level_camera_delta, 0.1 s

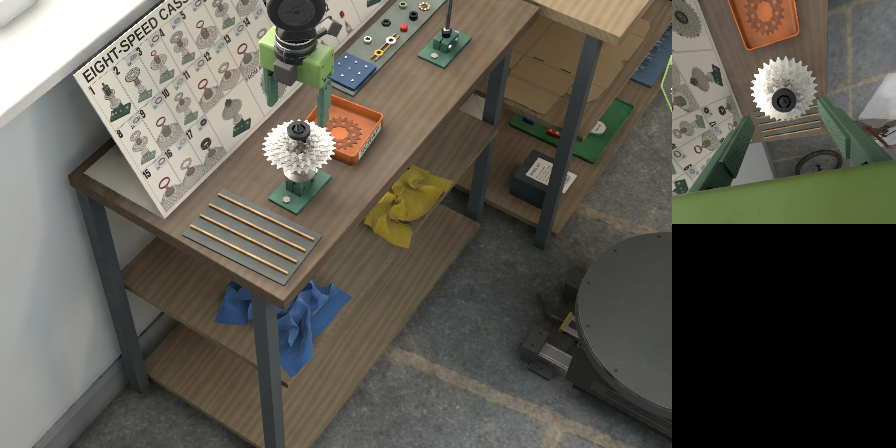R -53 1223 1236, 0 100 0, 88 0 -48, 85. Base. Camera 1427, 1 78 63, 100 -1 0

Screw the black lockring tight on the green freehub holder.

R500470500500500500519 B500500500
